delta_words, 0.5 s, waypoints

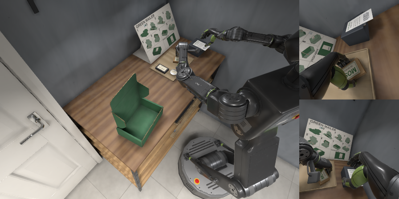R 376 704 986, -39 89 22, -34 -37 87, 45, tips 15 17 124, 21 76 125, 4 77 125, -12 77 122, -27 79 109. L 249 889 1007, -2 100 0, -20 0 -98, 52, tips 15 -13 124, 21 -80 125, 4 -80 125, -13 -80 122, -27 -76 109. Base. Camera 1770, 0 82 58, 100 0 0

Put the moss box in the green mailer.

R right 0 open 1t500500500i500500500m500500500r500500500 L right 1 up 105 near 3 ccw 1 close 15t500482497i500511499m500506499r500502500l500500500 B500500500
